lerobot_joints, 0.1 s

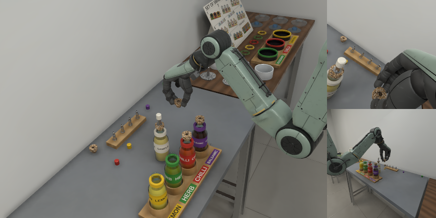R joints 1 4 128 4 -94 -5, 550 27 194, 1 -1 -100, 99 11 1, 21, tips 20 35 149, 31 75 150, 8 76 150, -13 51 67. Torso joints 763. Base. Camera -27 702 810, 56 -58 -59, -75 -66 -6
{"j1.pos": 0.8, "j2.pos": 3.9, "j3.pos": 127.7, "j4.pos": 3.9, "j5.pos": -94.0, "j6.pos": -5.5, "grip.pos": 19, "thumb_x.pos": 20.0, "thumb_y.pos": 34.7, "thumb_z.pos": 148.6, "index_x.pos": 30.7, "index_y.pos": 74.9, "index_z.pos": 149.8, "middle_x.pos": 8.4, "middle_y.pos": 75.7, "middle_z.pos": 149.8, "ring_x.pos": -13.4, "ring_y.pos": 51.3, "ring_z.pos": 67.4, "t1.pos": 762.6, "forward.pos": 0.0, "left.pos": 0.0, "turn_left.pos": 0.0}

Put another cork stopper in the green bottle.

{"j1.pos": -4.3, "j2.pos": 1.7, "j3.pos": 133.6, "j4.pos": 3.6, "j5.pos": -98.3, "j6.pos": -4.1, "grip.pos": 6, "thumb_x.pos": 21.1, "thumb_y.pos": 52.4, "thumb_z.pos": 143.7, "index_x.pos": 29.4, "index_y.pos": 67.1, "index_z.pos": 147.6, "middle_x.pos": 7.7, "middle_y.pos": 66.8, "middle_z.pos": 146.9, "ring_x.pos": -13.3, "ring_y.pos": 50.5, "ring_z.pos": 67.9, "t1.pos": 762.6, "forward.pos": -0.1, "left.pos": 0.0, "turn_left.pos": 0.0}
